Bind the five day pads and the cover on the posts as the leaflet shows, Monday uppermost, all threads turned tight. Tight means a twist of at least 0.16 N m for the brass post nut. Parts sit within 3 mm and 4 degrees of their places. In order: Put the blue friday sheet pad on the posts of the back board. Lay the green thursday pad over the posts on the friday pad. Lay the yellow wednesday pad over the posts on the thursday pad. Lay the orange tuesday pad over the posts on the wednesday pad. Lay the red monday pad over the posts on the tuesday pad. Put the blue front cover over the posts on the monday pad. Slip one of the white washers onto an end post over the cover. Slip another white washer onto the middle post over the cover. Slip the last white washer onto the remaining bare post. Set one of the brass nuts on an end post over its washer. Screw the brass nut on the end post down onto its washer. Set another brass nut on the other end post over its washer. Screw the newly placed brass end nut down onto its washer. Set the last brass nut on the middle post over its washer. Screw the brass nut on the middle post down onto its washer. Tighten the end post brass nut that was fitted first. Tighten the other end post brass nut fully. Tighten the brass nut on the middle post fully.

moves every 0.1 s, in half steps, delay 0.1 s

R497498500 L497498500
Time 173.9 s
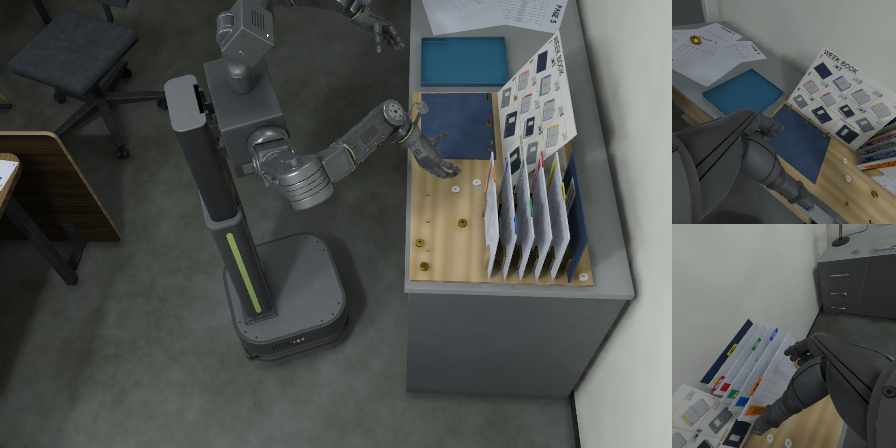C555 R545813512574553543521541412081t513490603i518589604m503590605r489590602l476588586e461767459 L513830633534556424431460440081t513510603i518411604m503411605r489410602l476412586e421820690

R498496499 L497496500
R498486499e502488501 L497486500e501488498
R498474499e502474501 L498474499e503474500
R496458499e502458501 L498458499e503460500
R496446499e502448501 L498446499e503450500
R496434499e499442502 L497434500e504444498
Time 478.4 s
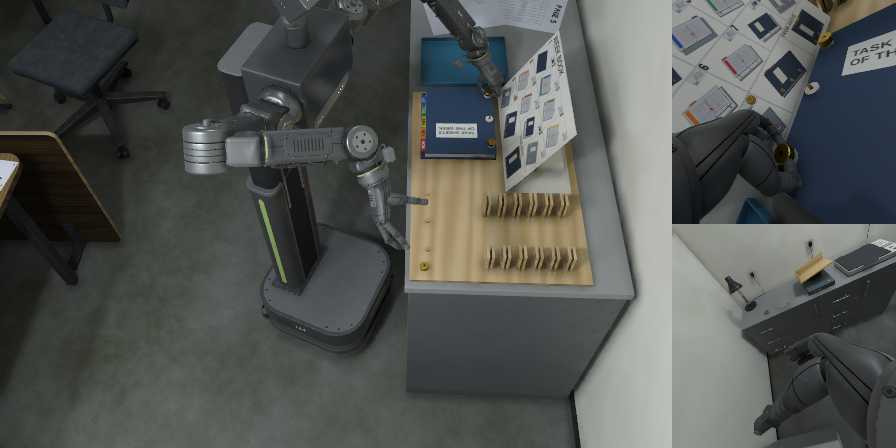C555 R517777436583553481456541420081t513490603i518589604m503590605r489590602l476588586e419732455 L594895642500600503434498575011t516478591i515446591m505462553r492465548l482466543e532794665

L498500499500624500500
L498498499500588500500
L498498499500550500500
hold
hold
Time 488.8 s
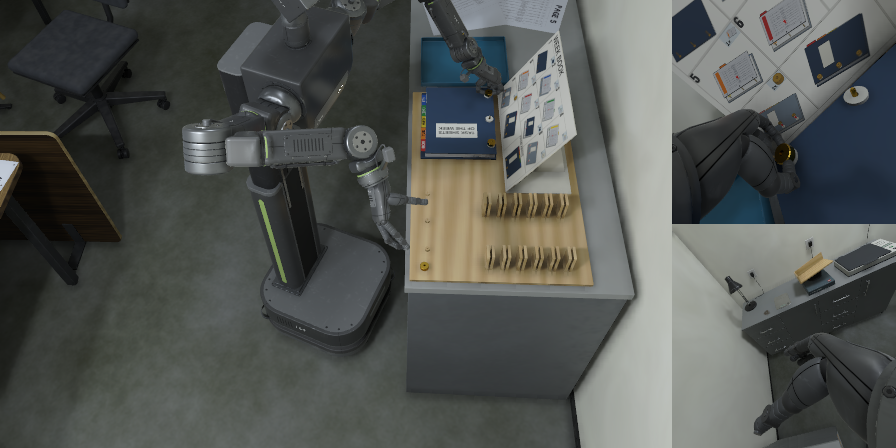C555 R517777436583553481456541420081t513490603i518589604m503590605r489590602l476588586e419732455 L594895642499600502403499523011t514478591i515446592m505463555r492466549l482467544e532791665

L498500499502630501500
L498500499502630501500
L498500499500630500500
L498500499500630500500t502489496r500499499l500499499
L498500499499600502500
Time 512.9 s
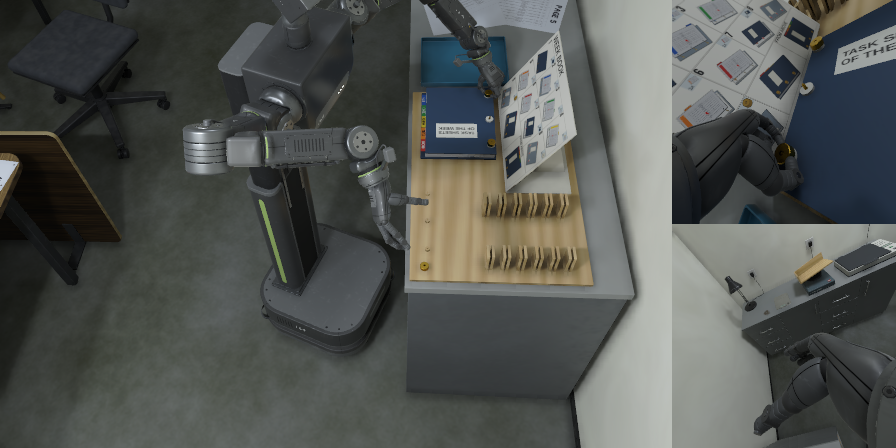C555 R517777436583553481456541420081t513490603i518589604m503590605r489590602l476588586e419732455 L594895642500600502433499575011t518477590i515445592m505462553r491464547l482465543e532796664

Lt500482491
L499498502500502500500
L499498502500508500500
L499498502500516500500
L499498502500522500500
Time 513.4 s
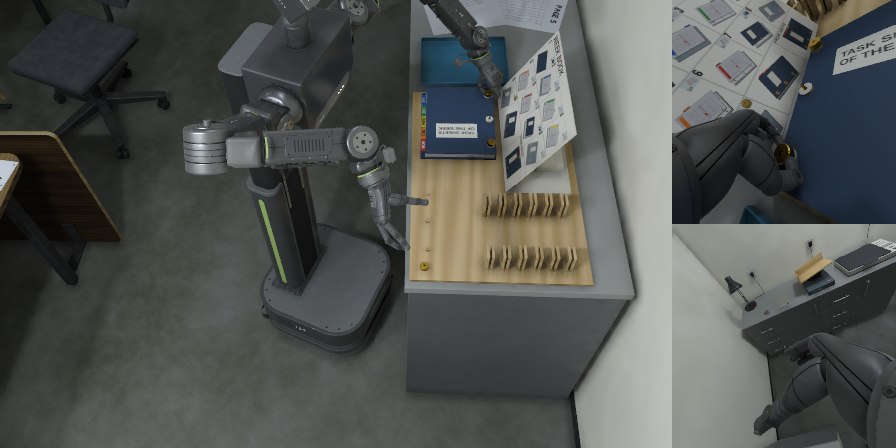C555 R517777436583553481456541420081t513490603i518589604m503590605r489590602l476588586e419732455 L594895642500600502435498576011t518477590i514445592m505462553r491464547l482465543e532796664

L499498502500524500500t498482492
L497498500500526500500
L497498500500526500500
L497500500500526500500
L499500502498526499500
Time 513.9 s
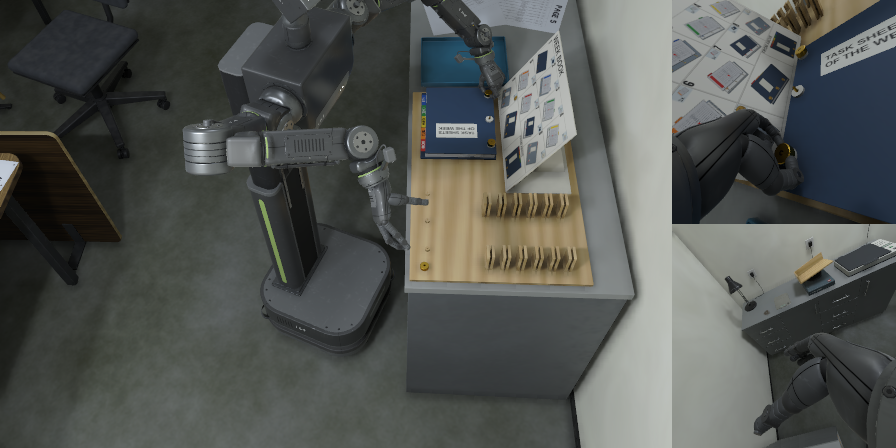C555 R517777436583553481456541420081t513490603i518589604m503590605r489590602l476588586e419732455 L594895642500600503448498585010t519476591i514445592m505462553r491464547l482465543e533797663

L499500502498520499500
hold
Lt496483492i504518489
hold
hold
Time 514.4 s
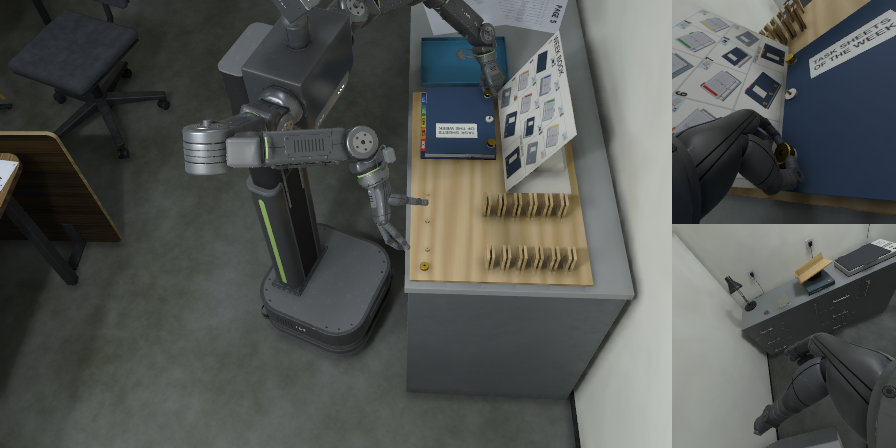C555 R517777436583553481456541420081t513490603i518589604m503590605r489590602l476588586e419732455 L594895642501600502459499591010t519476590i514445592m505462553r491464547l482465543e535799661

L500500500500510500500
L500500500500518500500
L500500500500526500500
L500500500500526500500t496483492i504519488
L500498500500520500500
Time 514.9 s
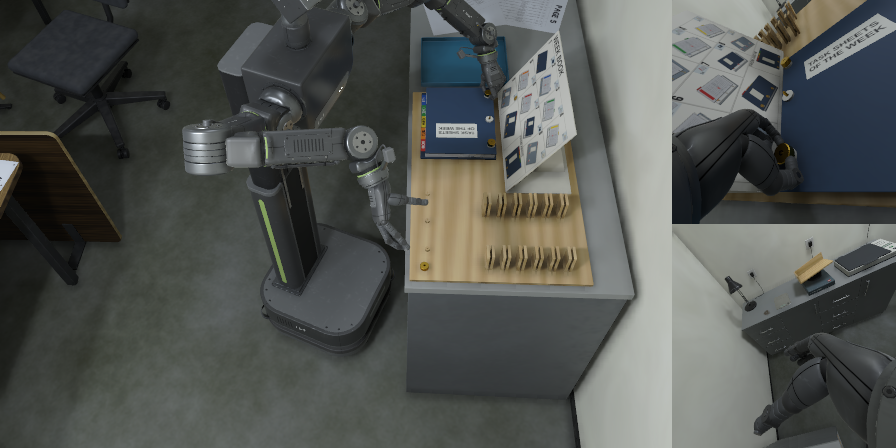C555 R517777436583553481456541420081t513490603i518589604m503590605r489590602l476588586e419732455 L594895642501600502466498594010t518476591i514445592m505462553r491464547l482465543e536800659

hold
hold
hold
hold
L497500500498510499500
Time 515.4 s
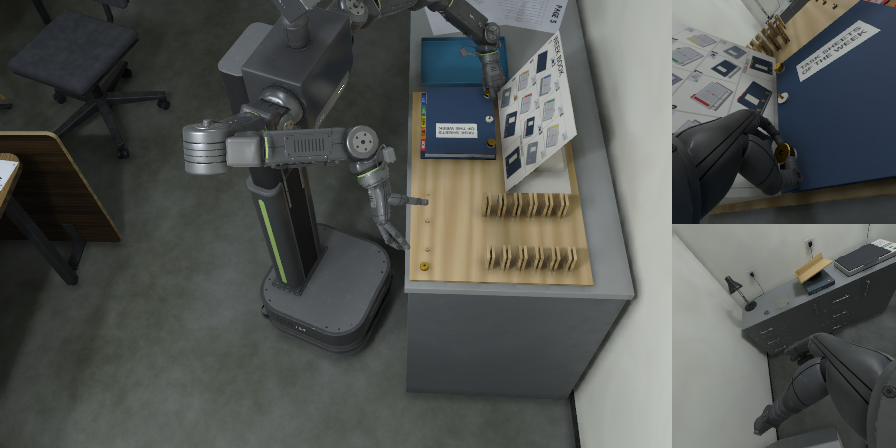C555 R517777436583553481456541420081t513490603i518589604m503590605r489590602l476588586e419732455 L594895642501600502474498597010t518476591i515445592m505462553r491464547l482465543e537801658

L497500500498518499500
L498500499500518500500t495483492
L498498499500512500500
hold
hold
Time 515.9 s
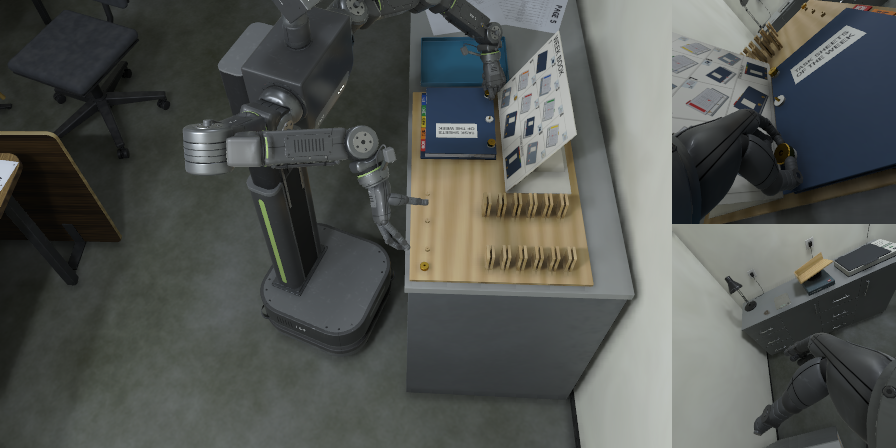C555 R517777436583553481456541420081t513490603i518589604m503590605r489590602l476588586e419732455 L594895642501600502482498598010t518476591i515445592m505462553r491464547l482465543e538802656

hold
Lt497491497i502511495
Lt500499500i500501500
Lt500501500i500499500
Lt500502500i500498500
L499500502t500503500i500498500
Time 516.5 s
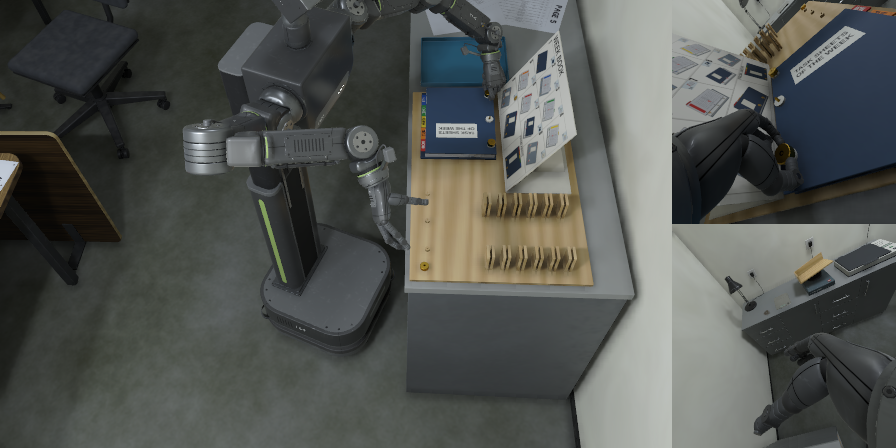C555 R517777436583553481456541420081t513490603i518589604m503590605r489590602l476588586e419732455 L594895642501600502483498598012t518478591i515444592m505462553r491464547l482465543e538802656

Lt500503501i500497500
Lt500502500
Lt499500500m500500501r500501501l500501501
Lt498500499m500501505
Lt497500499i499500499m500502506r500500504l500502504
Lm500501506r500501503l500501503
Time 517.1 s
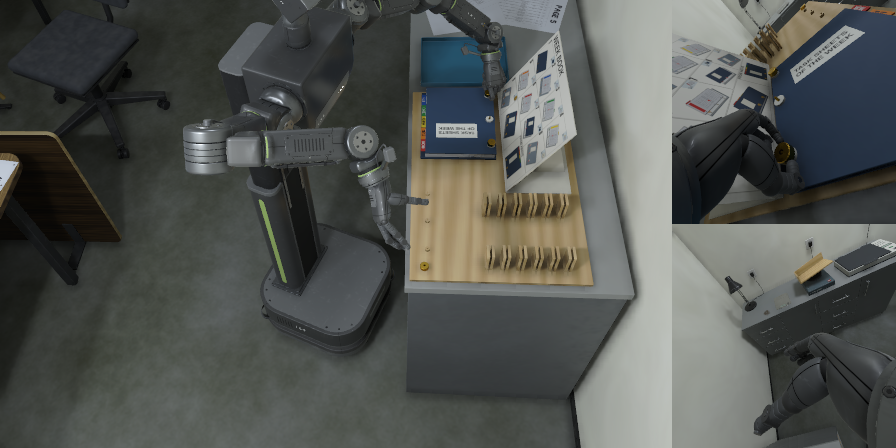C555 R517777436583553481456541420081t513490603i518589604m503590605r489590602l476588586e419732455 L594895642501600502483499598016t517480591i515440592m505463554r491465548l481466543e538803656

Lt498500500m500500505r500501506l501501505
hold
Lr500500504l501500503
L498498499500498500500m500500501r500500502
L498498499500484500500t500499500i500501500l500500501
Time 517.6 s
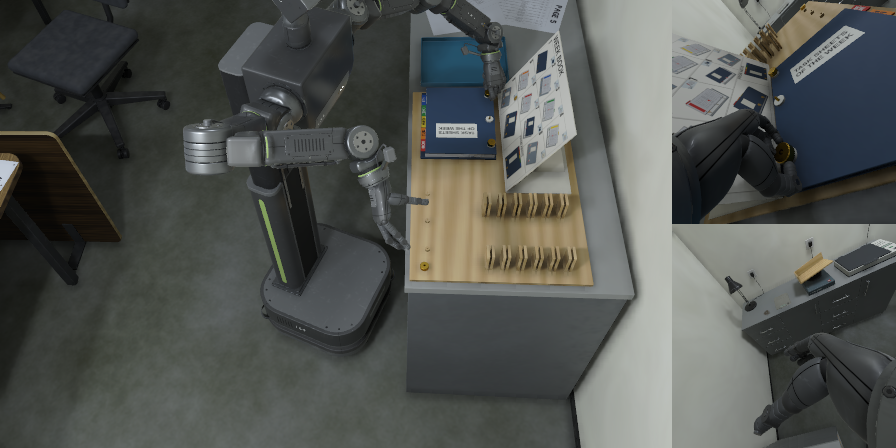C555 R517777436583553481456541420081t513490603i518589604m503590605r489590602l476588586e419732455 L594895642501600502483499598016t514480591i514440591m505464562r492466554l482467549e538803656

L497498500500464500500
L497498500501432498500
L497498500501404498500
L496498502500386500500
L496496502498384499500
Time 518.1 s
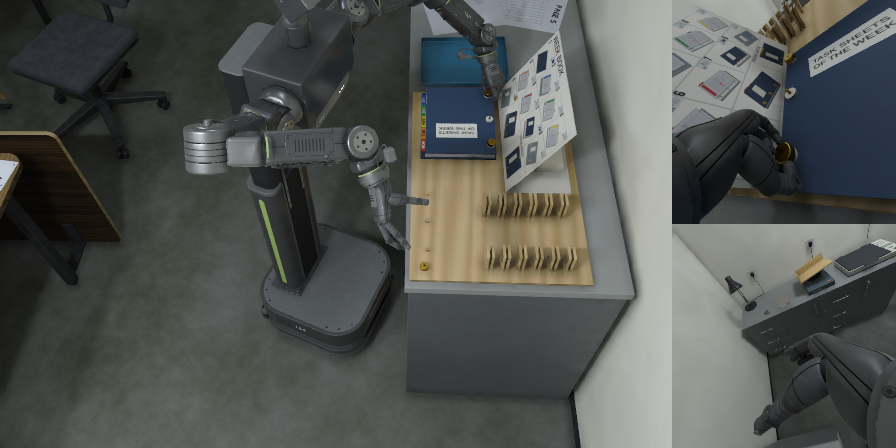C555 R517777436583553481456541420081t513490603i518589604m503590605r489590602l476588586e419732455 L595895642501600503452498588015t514480591i514441591m505464562r492466555l482467550e534798662

L496496502498416499500
L497496500500454497500
hold
hold
hold
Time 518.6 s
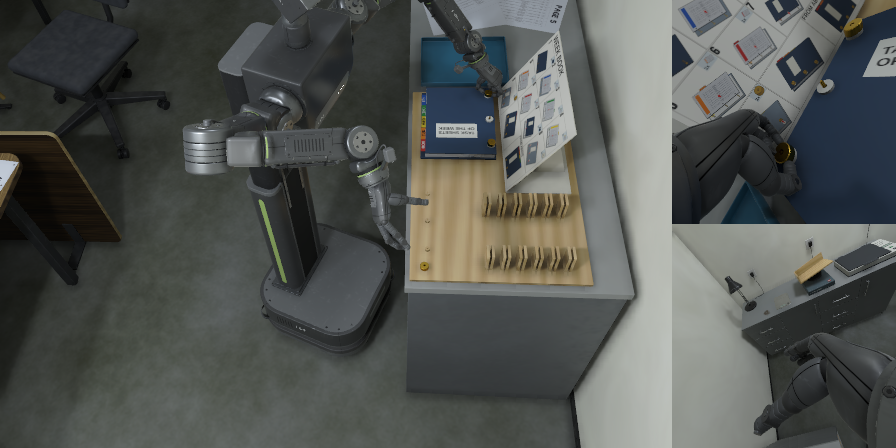C555 R517777436583553481456541420081t513490603i518589604m503590605r489590602l476588586e419732455 L594895642500600502414498551014t514480591i514441591m505464562r492466555l482467550e530793666

L499498502500500500500
hold
hold
hold
Lt500496500i500505500
hold
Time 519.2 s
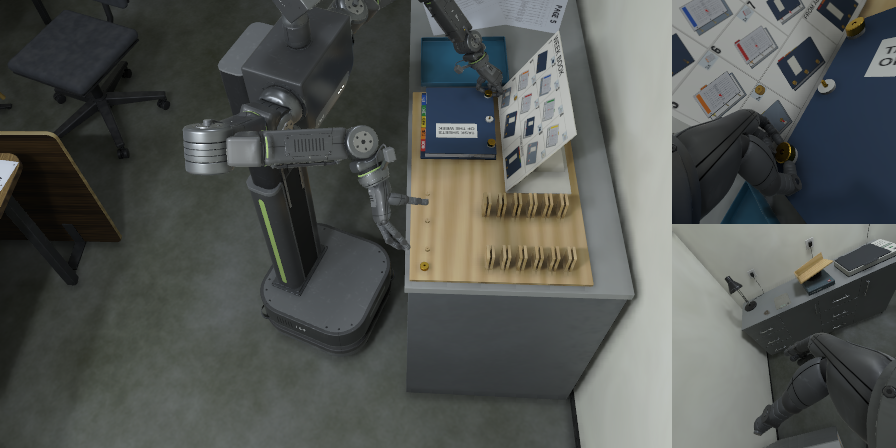C555 R517777436583553481456541420081t513490603i518589604m503590605r489590602l476588586e419732455 L594895642500600502414498551014t514480591i514441591m505464562r492466555l482467550e531793666

Li500505500
Lt500498498i500503498
Lt501490496i502510495m500500498r500500498l500500498
Lt502484492i503516491m500500497l501500498
Lt502483492i503516491r500500497
Lt502482492i503518491m500500497l501500498
Lm500500497r500500498
Li503518490r500500498l500500498
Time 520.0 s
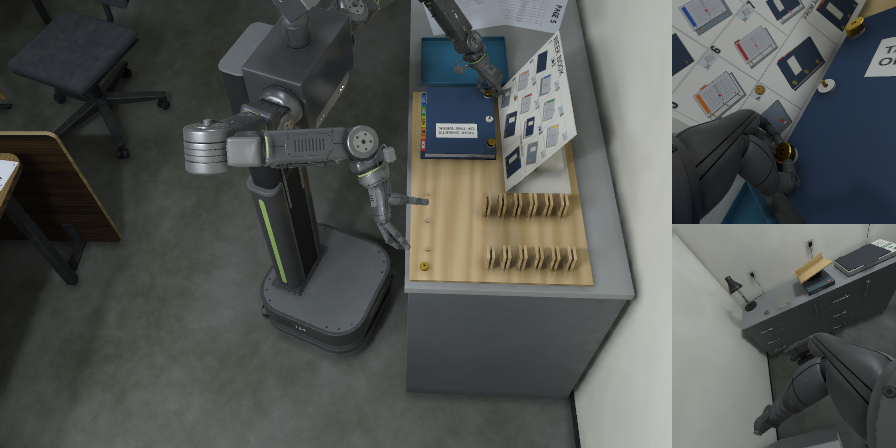C555 R517777436583553481456541420081t513490603i518589604m503590605r489590602l476588586e419732455 L594895642500600502414498551010t514477590i515444591m506464559r492466553l483467548e530793666

L495500496500504500500t501482491m500500497r500500498l500500498
L495500496500512500500
L496500499500520500500t503482491m500500498r500500498l500500498
L497500500500524500500
L497500500500526500500m500499498r500499498l500499498
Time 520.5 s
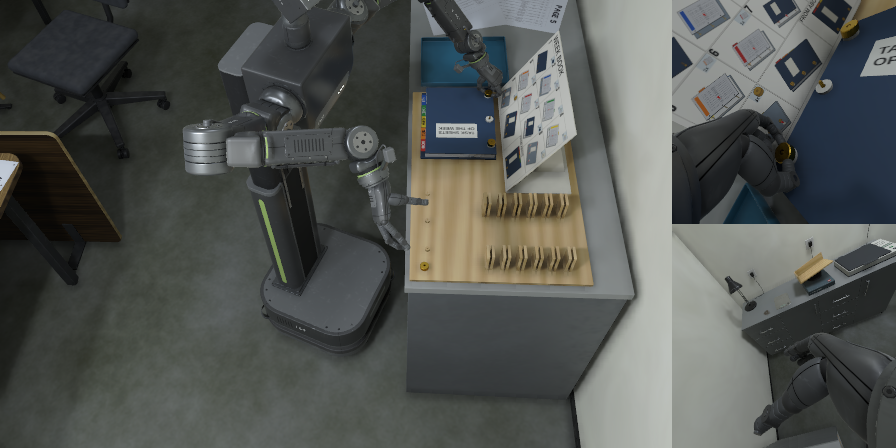C555 R517777436583553481456541420081t513490603i518589604m503590605r489590602l476588586e419732455 L594895642500600502417499555010t514476591i516444592m506464555r492466550l482467545e530794666

L497500498500526500500
L497500498500526500500
L497500498500526500500
L497500498500522500500r500499499l500499500
hold
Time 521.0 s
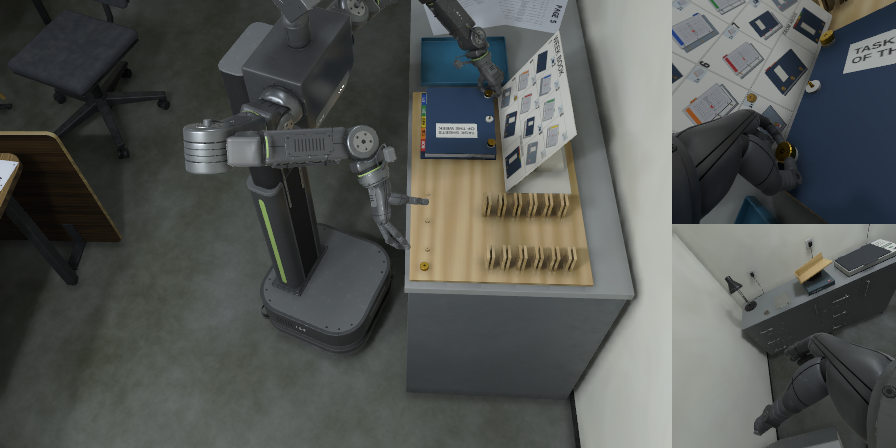C555 R517777436583553481456541420081t513490603i518589604m503590605r489590602l476588586e419732455 L595895642500600502428498569010t517476590i515444592m506463553r492466548l482466543e531795665

hold
hold
hold
L495500496500512500500
L495500496500518500500
